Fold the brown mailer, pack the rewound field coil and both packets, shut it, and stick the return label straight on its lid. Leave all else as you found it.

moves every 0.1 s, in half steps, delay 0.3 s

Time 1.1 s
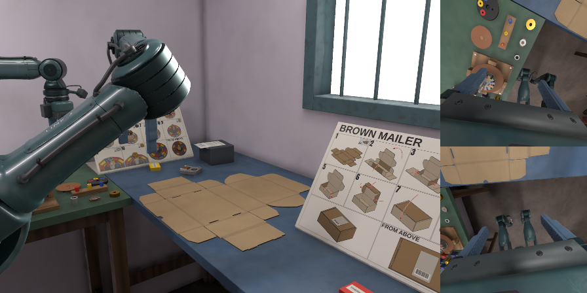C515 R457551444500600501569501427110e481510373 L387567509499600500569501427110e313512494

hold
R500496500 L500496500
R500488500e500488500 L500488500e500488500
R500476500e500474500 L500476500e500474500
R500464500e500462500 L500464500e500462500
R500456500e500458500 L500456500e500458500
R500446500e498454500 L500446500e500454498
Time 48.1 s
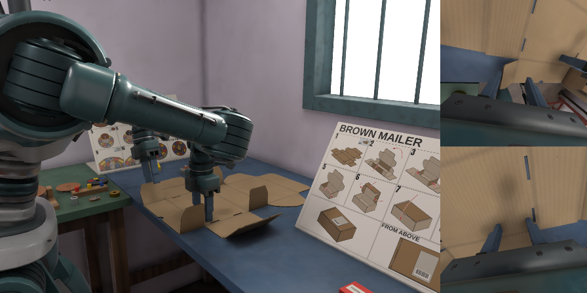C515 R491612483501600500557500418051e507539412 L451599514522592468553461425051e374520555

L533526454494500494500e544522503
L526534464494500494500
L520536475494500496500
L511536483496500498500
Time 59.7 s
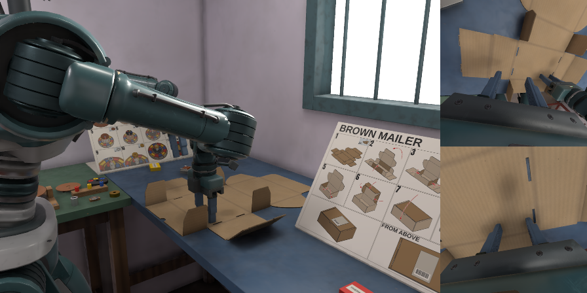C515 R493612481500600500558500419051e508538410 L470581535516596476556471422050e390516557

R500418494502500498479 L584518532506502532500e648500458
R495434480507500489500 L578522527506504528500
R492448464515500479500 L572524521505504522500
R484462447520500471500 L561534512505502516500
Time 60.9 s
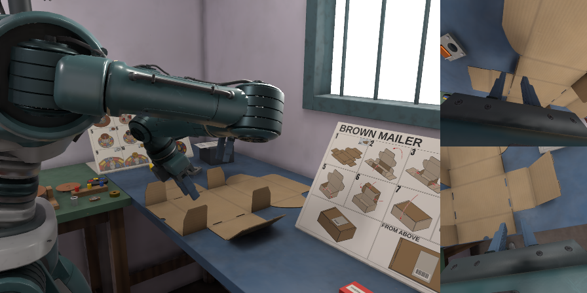C515 R484588457544584531558500419030e517528395 L503592546477596484558501419032e446523532

R500502500
hold
hold
R509490513493500509521 L478492503502500496518
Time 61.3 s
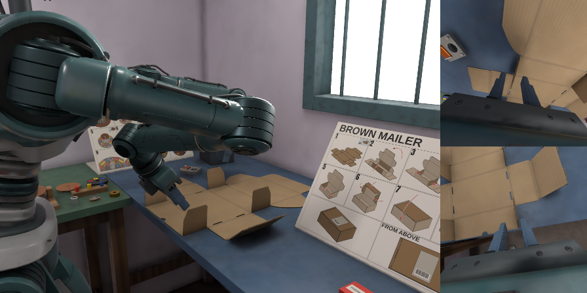C515 R480592458546583533558500419030e515532398 L503592546477596485558501419032e446523532

R518480525487500517500 L456484507501500492500
R524476534483500521500 L441482512503500490500
R533486548478500530500 L425488513503500488500
R544494563471500540500 L407496514505498486500
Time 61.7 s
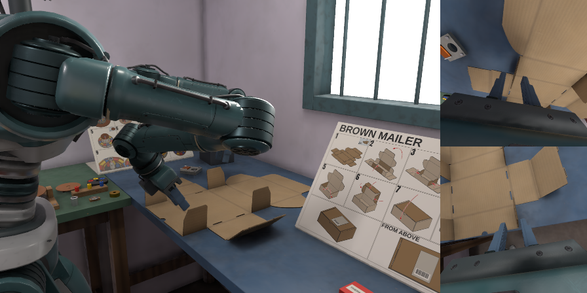C515 R482591459542586530558499419034e516529397 L500591547479597486558500419037e438521540

R543508569469500544500 L393502517505498484500
R540522565471500542500 L385502516505500482500e354480542
R529550544480498531500 L385506516505500482500
R515576521489498517500 L391512513503500484500
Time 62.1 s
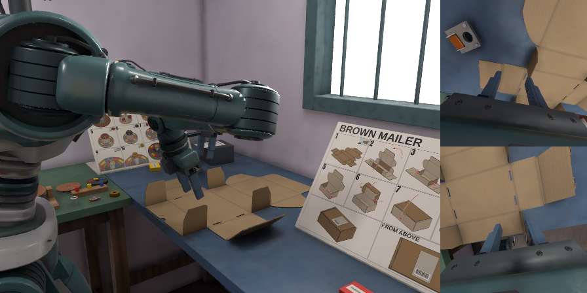C515 R489589471520597513558499419051e516525401 L483589550489599489559498419050e412519554

R506586506e481538517 L416536510503500488500
R502582502e485532509 L448564507501500492500
R502566500500500500500 L476584504
R500548498 L490590503500500500500
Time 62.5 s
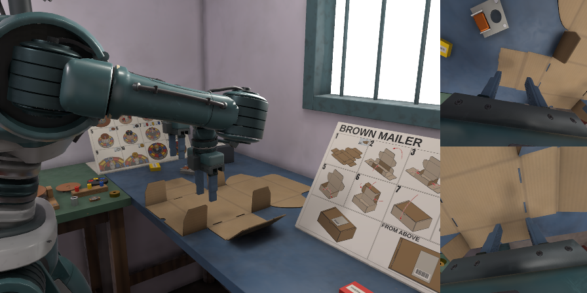C515 R494601479500600500559500419051e511532408 L460591553502600493558493419050e384516557

R500526500 L500576502
L500556500
L502532500
hold
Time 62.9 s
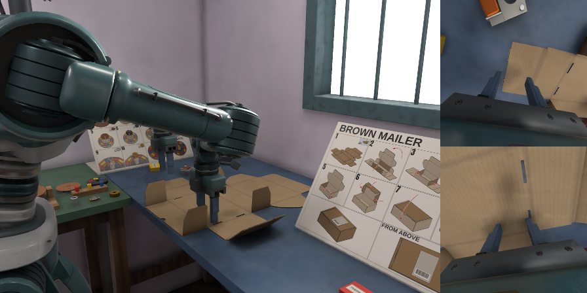C515 R495612479500600500559500419051e509537409 L455608554505600493558491419050e386521556

L502508502
hold
hold
L506506498
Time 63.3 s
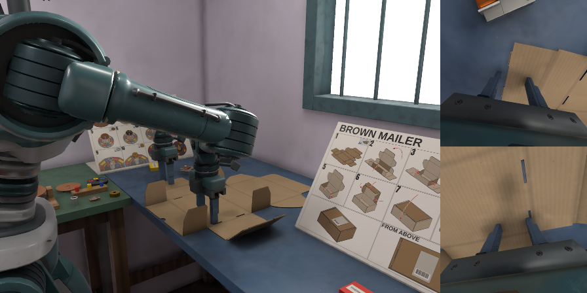C515 R495612479500600500559500419051e509537409 L455613553504600494558492419050e387522556

L509506491
L513504485
L517504481498500498500
L515504483
L511502487
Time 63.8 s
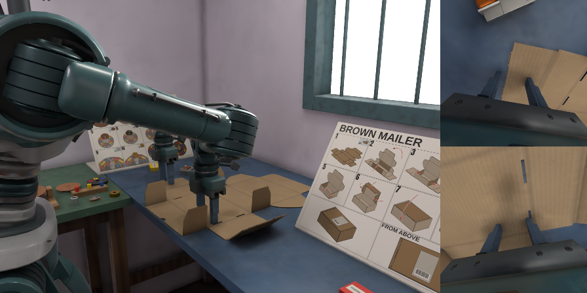C515 R495612479500600500559500419051e509537409 L455613553504600495559493419052e388523556

L507492491494500496500
L505478492491500493500
L507464489487502491500
L511458487483502489500
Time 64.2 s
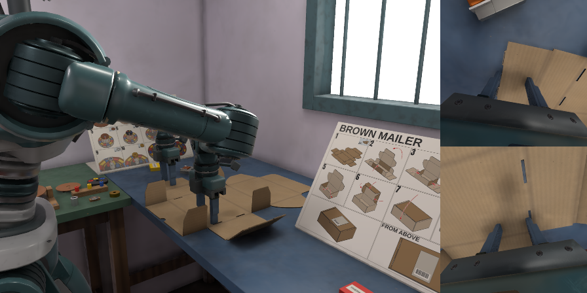C515 R495612479500600500559500419051e509537409 L456613551504600495559494419052e388523556

L515454481481500487500
L520450475479500485500
L528450462479500485500
L535452454481500487500
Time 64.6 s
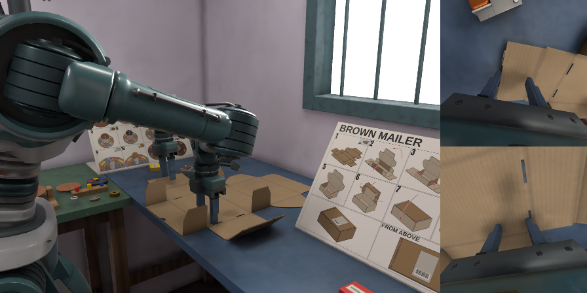C515 R495612479500600500559500419051e509537409 L457606550510599487558483420052e383520556

L539458447485500489500e508492501
L546464439489500493500e522496503
L550470435494500496500e536498504
L548476435
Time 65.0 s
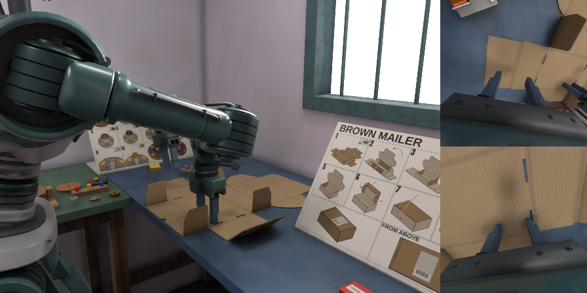C515 R495612479500600500559500419051e509537409 L463596542519595474555468423050e383519556

L539484449
L524490468
L500482500502500502500
L478464532504500504500
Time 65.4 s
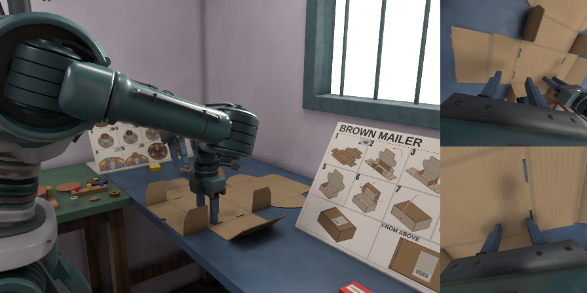C515 R495612479500600500559500419051e509537409 L473590529521593470555463425050e391519557

L479454548509500509500
R500510498 L497452548513502517482
R500484498 L531470544512504525500
R500446498 L565496540510504529500
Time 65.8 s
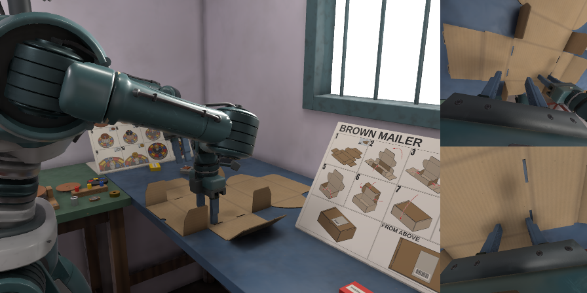C515 R495612479500600500559500419051e509537409 L471584531520594473555467424050e389516557

R502420500502500500500 L583512537508504532500e639496477
R500416496502500498500 L585516534506502532500
R495428486505502492479e519456483 L580518531506502528500
R492444470513500483500 L572524521504502524500
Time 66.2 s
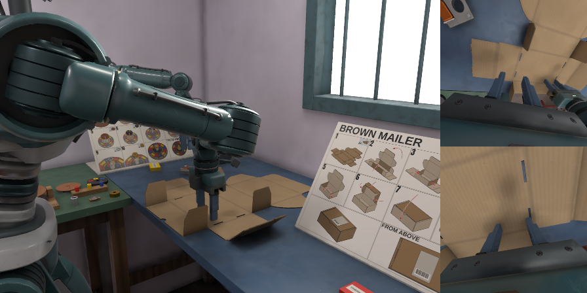C515 R495605479500600500559500419051e512533407 L480580540501598480558483420032e410515555

R487458453518500475500 L563530516505502520500
R481468431526500464500 L556544504505502512500
R477474419531500454500 L548554495
R469486422531500456500 L526540494
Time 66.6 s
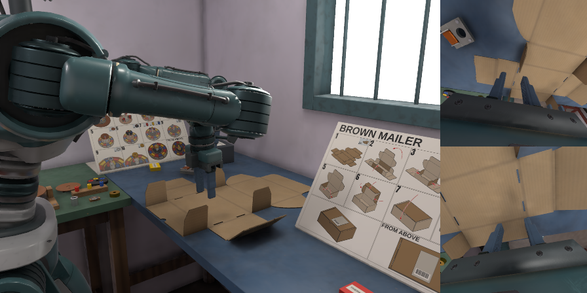C515 R493591474509599507559500419036e516525400 L496584545481597483559497419032e437518542

R464498438528500464500
R460522469519500479500 L502504504
R459542493509500489500e484540533
R474534502e488524529
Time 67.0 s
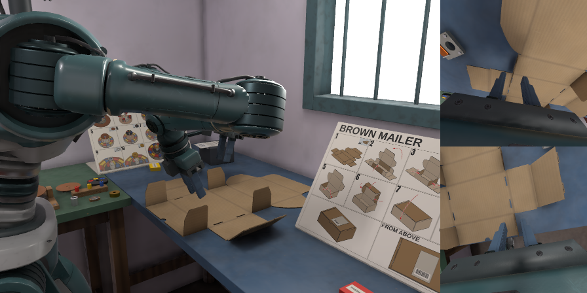C515 R488587458539588527558499419030e518526391 L504592545477596484558501419032e447522532

R490512503e495510510
hold
hold
R509490513493500509521 L478494503502500498518
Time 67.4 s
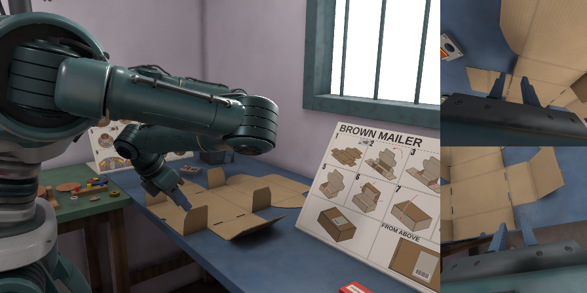C515 R482593456546583533558500419030e516531395 L505592545477596485558501419032e447522531

R518480527487500517500 L454484507502500494500
R523476537483500521500 L439480512501498490500
R529486548478500530500 L423490513503498488500
R540496565471500540500 L405498514505500486500e372484569
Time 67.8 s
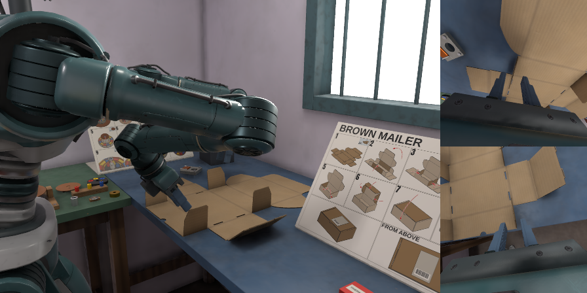C515 R483591458542586530558500419035e517529395 L502591545479597486558501419038e440521539

R543508571469500544500 L391500517505500484500e362478559
R539520570471500542500 L383502518505500482500
R527548548478498532500 L383506518505500482500
R514574525489498517500 L391510517505500484500
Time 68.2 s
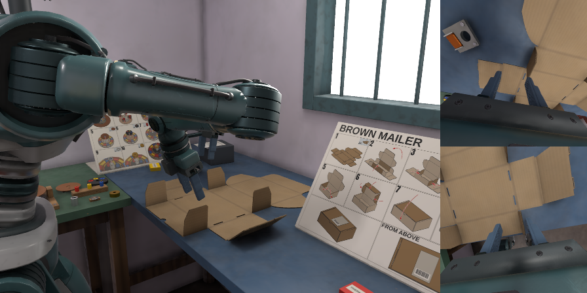C515 R490589470520597513558499419051e516524400 L484589549489599489559497419050e413517554

R505588508e481540515 L415536512503500488500
R502584500500500500500e483536509 L446564508501500492500
R502568498e486530505 L474584506
R500550498 L490590503
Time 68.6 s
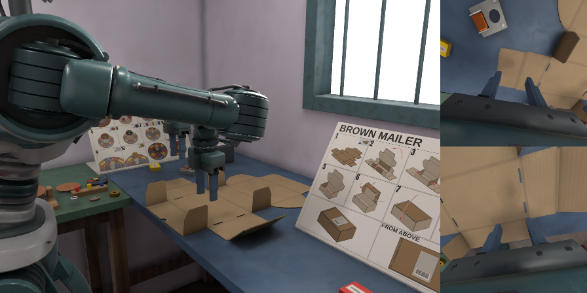C515 R495600479500600500559500419051e512532407 L460591552502600493558493419050e385515557

R500526500 L498578500
L500556500
L502532500
L502514500
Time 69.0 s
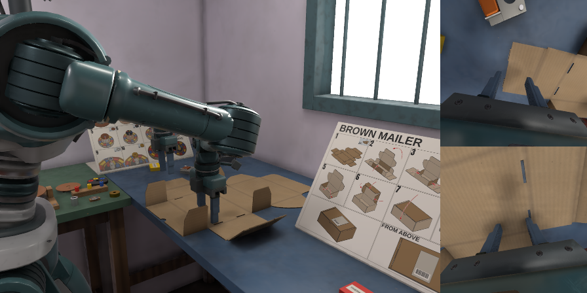C515 R495612479500600500559500419051e510536408 L455608553505600493558492419050e386520556

hold
hold
L506506496
L509506489
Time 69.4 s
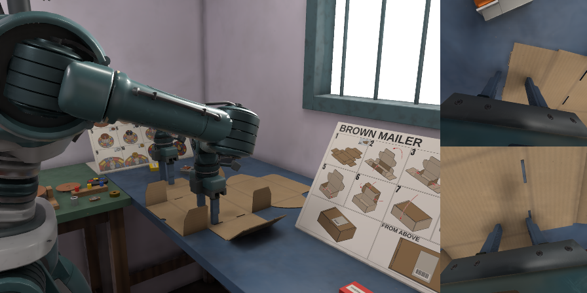C515 R495612479501600500559500419051e510536408 L455613553504600494558492419050e388522556

L513504483498500498500
L517504479
L513504483
L509500487
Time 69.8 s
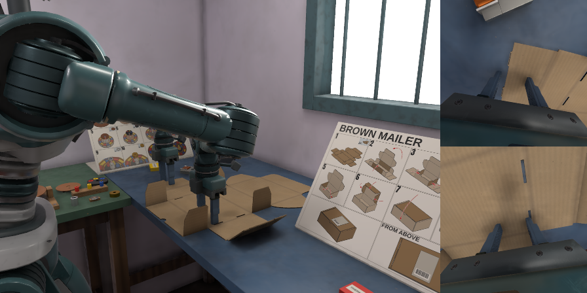C515 R495612479501600500559500419051e510536408 L455613553504600495559494419051e388522556

L507488491494500494500
L507474491489500493500
L509460489485500491500
L511456485483500489500
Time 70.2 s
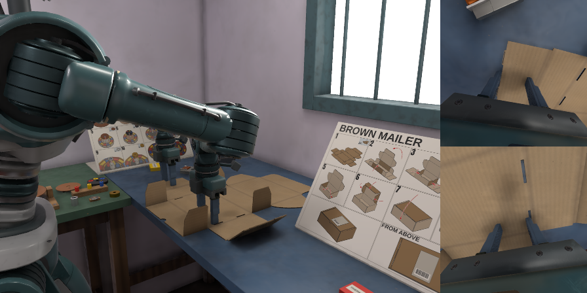C515 R495612479500600500559500419051e510536408 L457613551504600495558493419052e389522556

L515452481481500485500
L522450472479502485500
L531450460481502485500
L539454447481500487500
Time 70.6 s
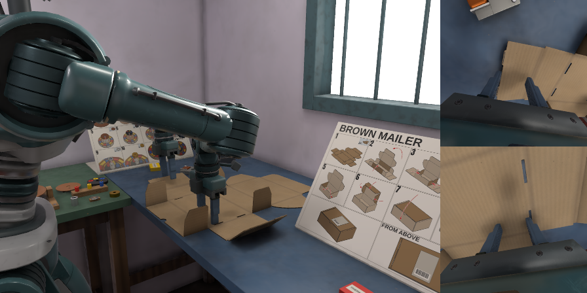C515 R495612479501600500559500419051e510536408 L457606550510598486558483420052e383519556

L546460435483500489500
L553470424487502491500e534496504
L553480424e542498503
L550482433
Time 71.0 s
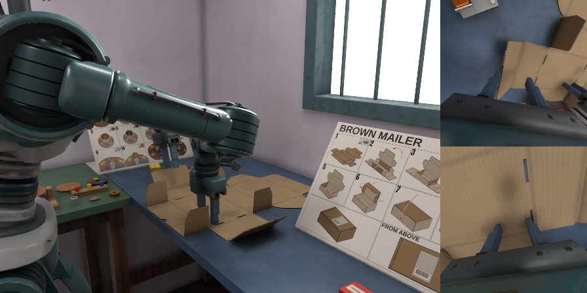C515 R495612479501600500559500419051e510536408 L463595542519595475556468424051e383518556

R500510498 L537484449
L520488473
L495476510502500502500
L477458540506500506500
